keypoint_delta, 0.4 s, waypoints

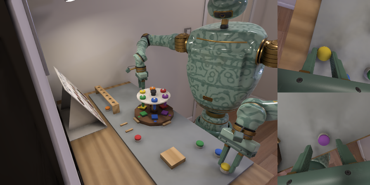R -4 481 1034, 1 100 1, -31 -1 95, 54. L 286 511 415, -34 91 -23, -55 0 83, 30. Base. Camera 550, -2 45 89, 100 5 0

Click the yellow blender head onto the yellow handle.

R500500500 L487419517507502499492502514 B500500500
